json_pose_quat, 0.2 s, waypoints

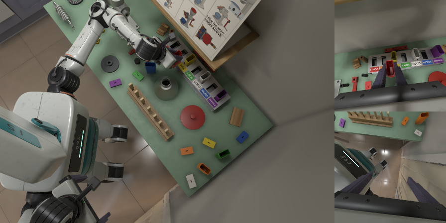R 250 -170 328, 0 0 -100, 64 -77 0, 128. L 491 422 165, 43 37 -82, 66 -75 1, 25. Camera 474 -51 1063, -1 23 -97, 100 6 0
{"right": {"position": [0.250, -0.170, 0.328], "rotation": [0.002, -0.940, -0.342, 0.000], "gripper": 0.128}, "left": {"position": [0.491, 0.422, 0.165], "rotation": [0.101, -0.894, -0.335, -0.281], "gripper": 0.025}}

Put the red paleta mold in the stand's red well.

{"right": {"rotation": [0.001, -0.940, -0.342, 0.000]}, "left": {"position": [0.481, 0.516, 0.152], "rotation": [0.104, -0.895, -0.333, -0.277], "gripper": 0.021}}
